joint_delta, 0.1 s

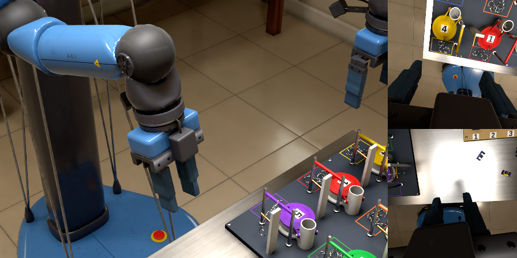R joints -6 13 98 1 -97 1, 559 -163 166, 23 4 -97, 10 -100 -2, 34. L joints 5 26 81 0 -107 -5, 583 264 174, 0 0 -100, 0 -100 0, 94. Torso joints 815. Base. Camera 1048 -561 784, -59 52 -62, 65 76 0

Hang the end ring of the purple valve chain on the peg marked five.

R443454495489618529498 L500501499500501500500 B500500500
